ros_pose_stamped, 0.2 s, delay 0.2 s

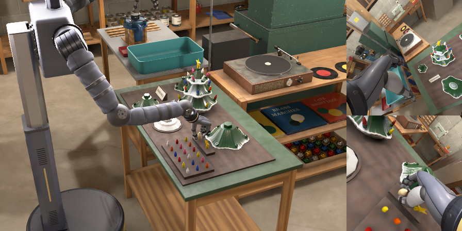R 601 -294 845, 0 -1 -100, 95 30 0, 22, tips 15 28 124, 24 65 125, 6 66 125, -10 40 66, -21 39 59. L 520 241 1308, 0 0 -100, -100 0 0, 96, tips 15 12 123, 21 -106 124, 4 -106 125, -13 -107 122, -28 -104 102. Base. Camera -143 -1928 2037, 30 80 -52, 94 -35 -1
right_pose: {position: {x: 0.6005, y: -0.2938, z: 0.8447}, orientation: {x: 0.590, y: 0.807, z: -0.002, w: 0.004}}
right_gripper: {position: 0.0224}
right_thumb: {thumb_x: 0.0151, thumb_y: 0.0281, thumb_z: 0.1245}
right_index: {index_x: 0.0236, index_y: 0.0654, index_z: 0.1255}
right_middle: {middle_x: 0.0060, middle_y: 0.0656, middle_z: 0.1254}
right_ring: {ring_x: -0.0101, ring_y: 0.0402, ring_z: 0.0659}
right_little: {little_x: -0.0214, little_y: 0.0393, little_z: 0.0595}
left_pose: {position: {x: 0.5204, y: 0.2411, z: 1.3082}, orientation: {x: 0.707, y: -0.707, z: 0.000, w: 0.000}}
left_gripper: {position: 0.0960}
left_thumb: {thumb_x: 0.0151, thumb_y: 0.0120, thumb_z: 0.1231}
left_index: {index_x: 0.0211, index_y: -0.1057, index_z: 0.1242}
left_middle: {middle_x: 0.0040, middle_y: -0.1062, middle_z: 0.1253}
left_ring: {ring_x: -0.0125, ring_y: -0.1069, ring_z: 0.1215}
left_little: {little_x: -0.0281, little_y: -0.1044, little_z: 0.1022}
base: {forward: 0.0000, left: 0.0000, turn_left: 0.000}

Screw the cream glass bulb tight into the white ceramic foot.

right_gripper: {position: 0.0014}
right_thumb: {thumb_x: 0.0152, thumb_y: 0.0300, thumb_z: 0.1236}
right_index: {index_x: 0.0237, index_y: 0.0615, index_z: 0.1256}
right_middle: {middle_x: 0.0060, middle_y: 0.0575, middle_z: 0.1256}
right_ring: {ring_x: -0.0102, ring_y: 0.0404, ring_z: 0.0657}
right_little: {little_x: -0.0211, little_y: 0.0392, little_z: 0.0593}
